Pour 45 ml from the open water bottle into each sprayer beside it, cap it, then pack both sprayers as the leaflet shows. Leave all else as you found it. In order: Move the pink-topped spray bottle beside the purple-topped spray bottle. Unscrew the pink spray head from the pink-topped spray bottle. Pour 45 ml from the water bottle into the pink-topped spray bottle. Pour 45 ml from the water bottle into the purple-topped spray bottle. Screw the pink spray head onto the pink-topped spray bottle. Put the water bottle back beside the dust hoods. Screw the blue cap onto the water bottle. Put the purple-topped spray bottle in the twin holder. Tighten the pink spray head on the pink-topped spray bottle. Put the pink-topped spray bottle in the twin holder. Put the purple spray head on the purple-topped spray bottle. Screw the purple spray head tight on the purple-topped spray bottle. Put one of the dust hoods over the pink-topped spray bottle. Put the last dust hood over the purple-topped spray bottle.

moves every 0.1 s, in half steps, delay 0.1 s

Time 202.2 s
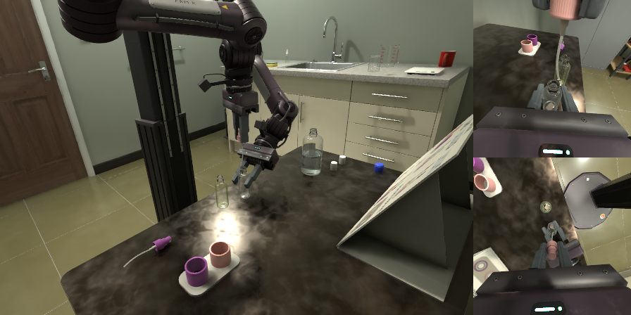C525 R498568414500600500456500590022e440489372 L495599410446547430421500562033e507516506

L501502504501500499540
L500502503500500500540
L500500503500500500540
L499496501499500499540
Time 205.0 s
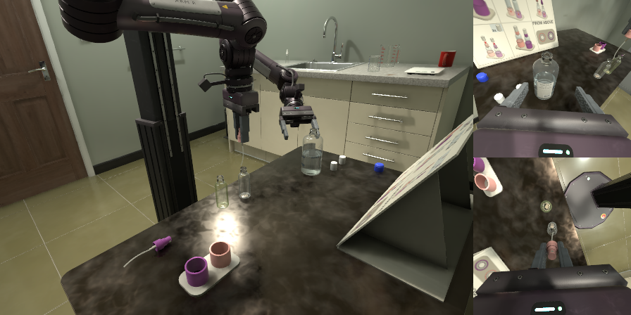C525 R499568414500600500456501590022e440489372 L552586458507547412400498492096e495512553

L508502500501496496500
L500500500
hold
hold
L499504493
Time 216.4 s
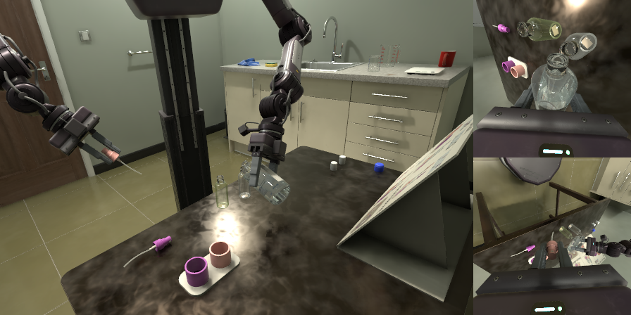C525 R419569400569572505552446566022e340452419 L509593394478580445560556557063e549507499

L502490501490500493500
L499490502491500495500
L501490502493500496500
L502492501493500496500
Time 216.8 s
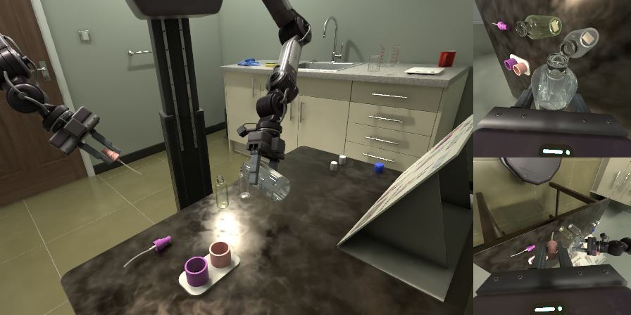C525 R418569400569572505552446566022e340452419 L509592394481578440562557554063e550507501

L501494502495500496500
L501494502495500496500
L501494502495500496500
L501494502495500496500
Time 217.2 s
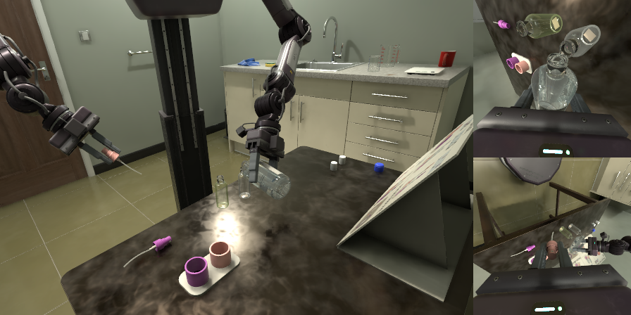C525 R419569400569572505552446566022e340452419 L509591393484576437564557551063e550507502

hold
hold
hold
hold
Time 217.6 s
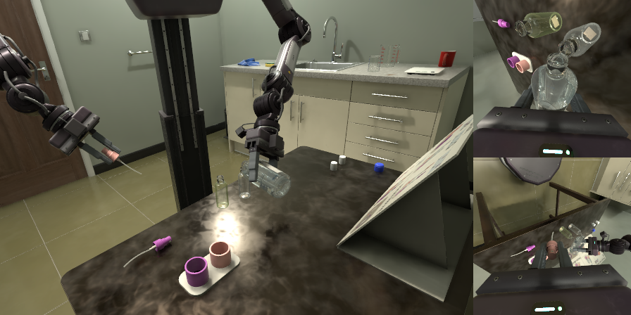C525 R419569400569572505552446566022e340452419 L509590393484575435565557551063e550507502

hold
hold
hold
L501496502
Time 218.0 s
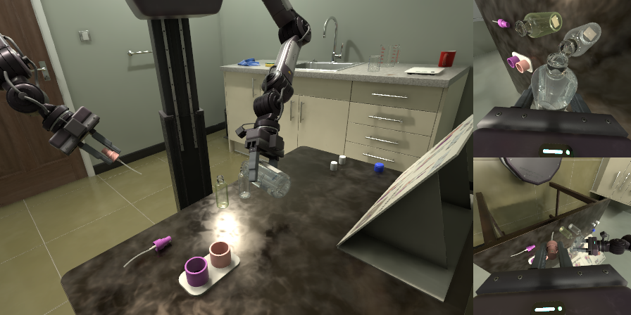C525 R419569400569572505552446566022e340452419 L509590393484575435565557551063e550507502

hold
hold
hold
L501498502498500499500
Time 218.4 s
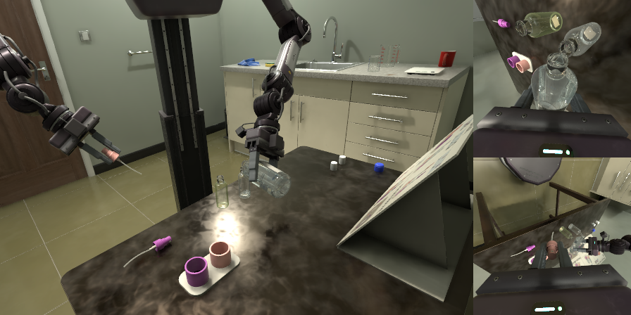C525 R419569400569572505552446566022e340452419 L510590393484575435565557550063e550507502

hold
hold
hold
hold
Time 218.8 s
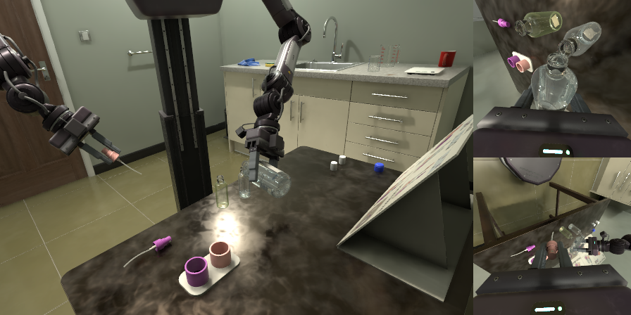C525 R419569400569572505552446566022e340452419 L510590393485574435565557550063e550507503

hold
hold
hold
hold
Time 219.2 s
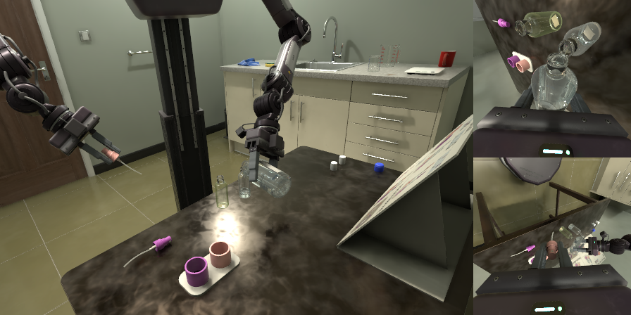C525 R419569400569572505552446566022e340452419 L510590393485574435565557550063e550507503

L499496502
hold
hold
hold
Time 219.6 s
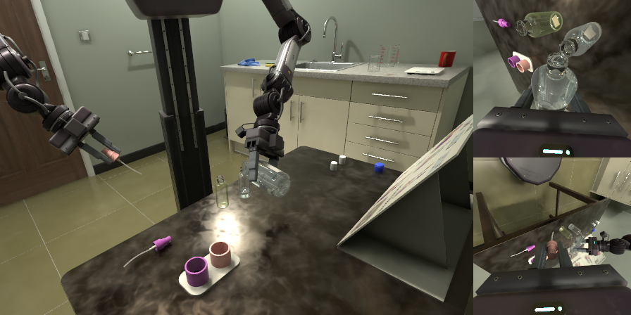C525 R419569400569572505552446566022e340452419 L509590393485574435565557550063e550507503

L501498504498500499500
hold
hold
hold
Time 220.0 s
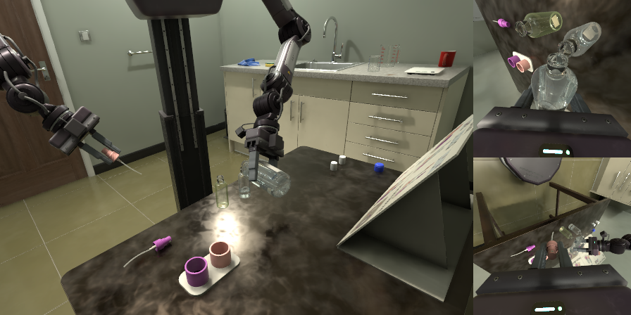C525 R419569400569572505552446566022e340452419 L509590393485574434565557550063e550507503

hold
hold
L501496502
hold
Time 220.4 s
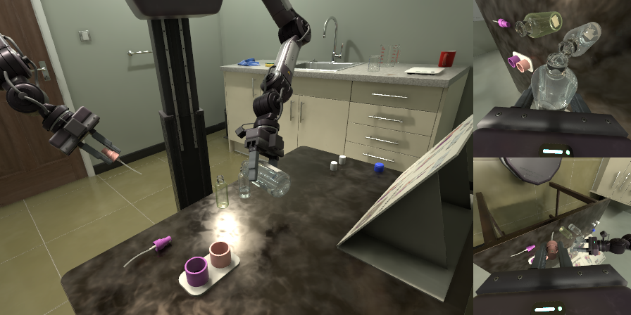C525 R419569400569572505552446566022e340452419 L509590393485574435565557550063e550507503

hold
hold
hold
hold
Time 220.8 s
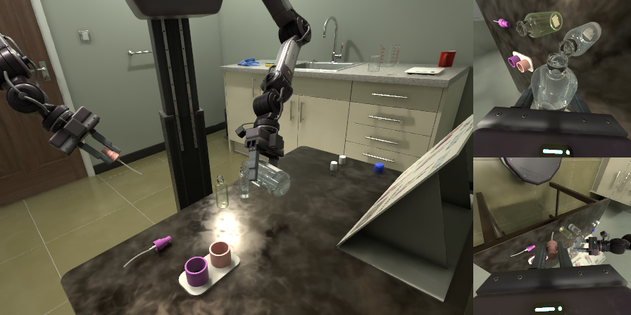C525 R419569400569572505552446566022e340452419 L510590393485574435565557550063e550507503

hold
hold
L500498500
hold
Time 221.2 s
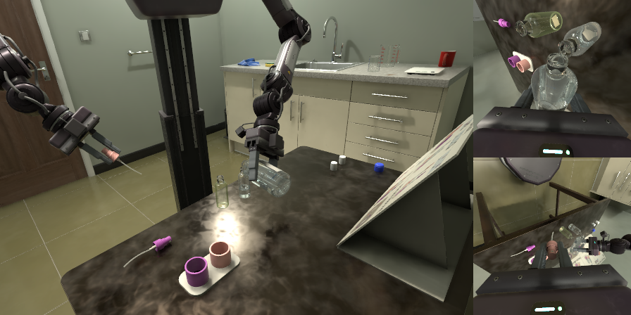C525 R419569400569572505552446566022e340452419 L510590393485574435565557550063e550507503

hold
hold
hold
hold
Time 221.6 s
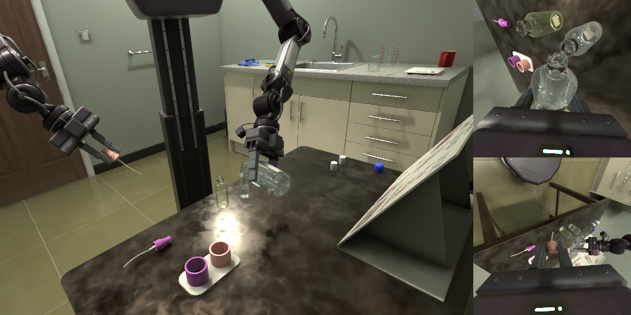C525 R419569400569572505552446566022e340452419 L509590393485574435565557550063e550507503

hold
hold
hold
L501498502498500499500
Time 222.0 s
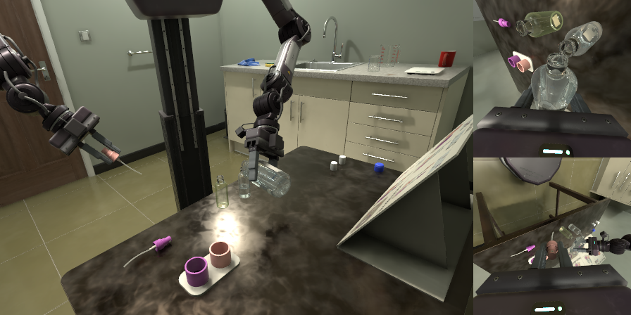C525 R419569400569572505552446566022e340452419 L509590393485574435565557550063e550507503

hold
hold
hold
hold
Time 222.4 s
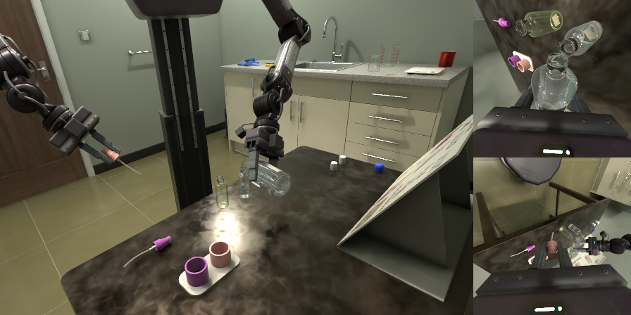C525 R419569400569572505552446566022e340452419 L510590393485574434565557549063e550507503

hold
hold
hold
hold
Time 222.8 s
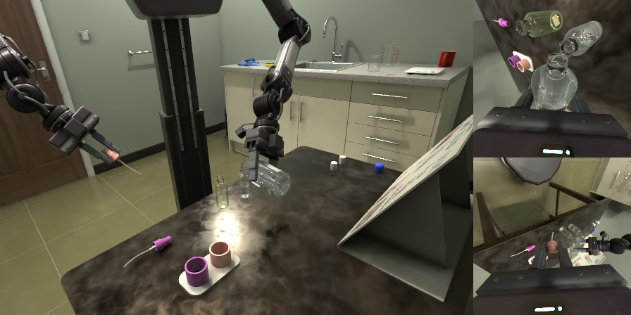C525 R419569400569572505552446566022e340452419 L510590393485574434565557549063e550507503

hold
hold
hold
L499496502498500499500
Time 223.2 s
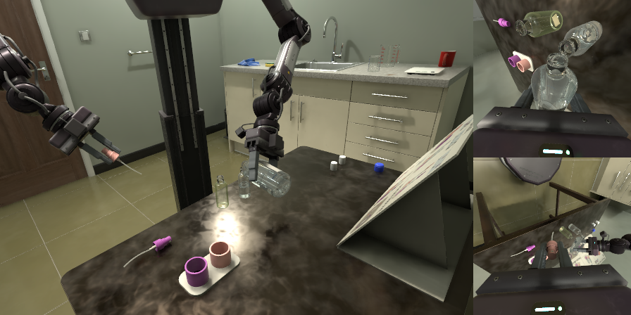C525 R419569400569572505552446566022e340452419 L510590393485574434565557549063e550507503

hold
hold
hold
hold
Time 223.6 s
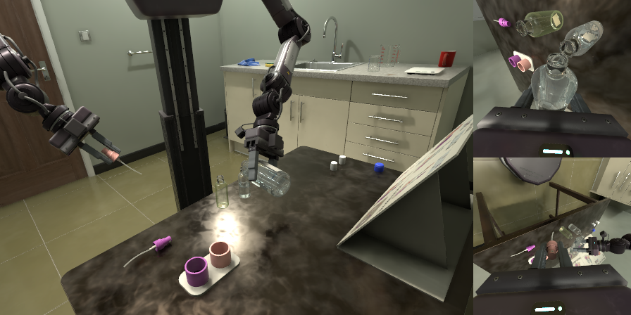C525 R418569400569572505552446566022e340452419 L509590393485573434565558549063e550507503

hold
hold
hold
hold
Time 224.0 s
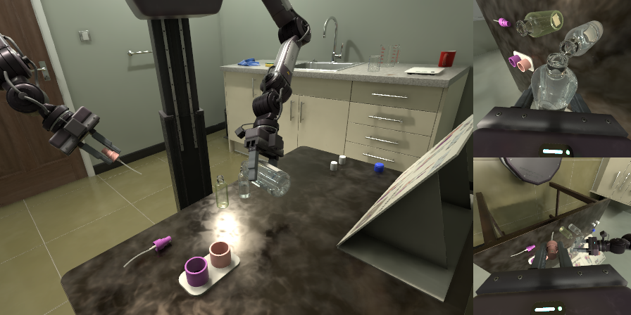C525 R419569400569572505552446566022e340452419 L509590393485573434565558549063e550507503

L501496504
L501496504499500498500
hold
hold
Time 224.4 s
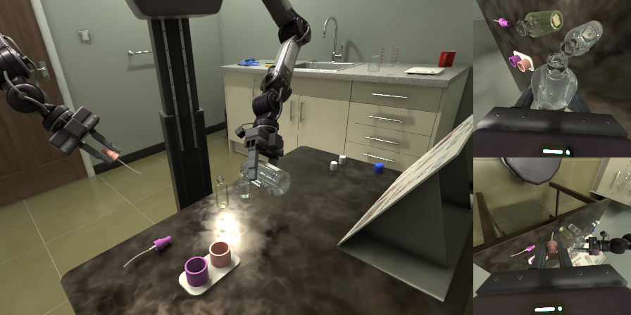C525 R419569400569572505552446566022e340452419 L509589393486573433566557549063e550507503

hold
hold
hold
hold
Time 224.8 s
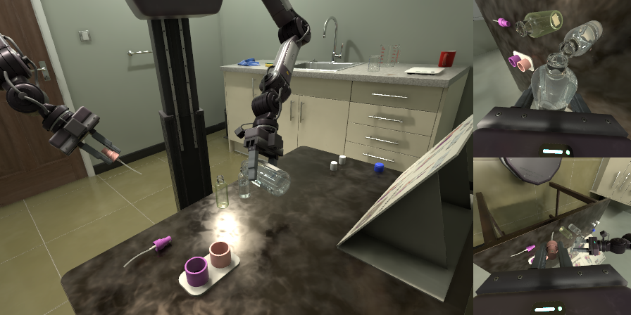C525 R418569400569572505552446566022e340452419 L509590393486573433566557549063e550507503

hold
hold
hold
hold
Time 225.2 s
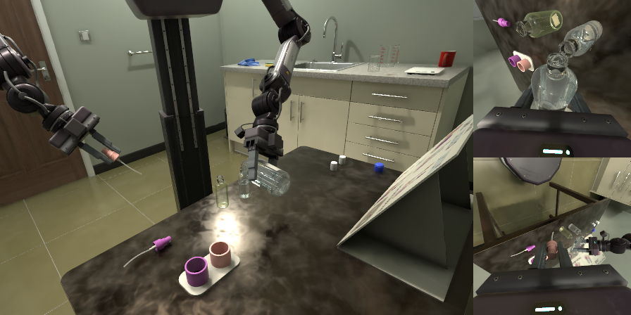C525 R419569400569572505552446566022e340452419 L509590393486573433566557549063e550507503

hold
hold
L501496502498500499500
Le493504504
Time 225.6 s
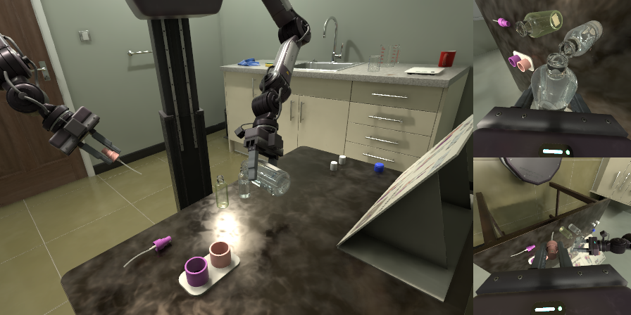C525 R419569400569572505552446566022e340452419 L509589393486573433566557549063e550507503

hold
hold
hold
hold
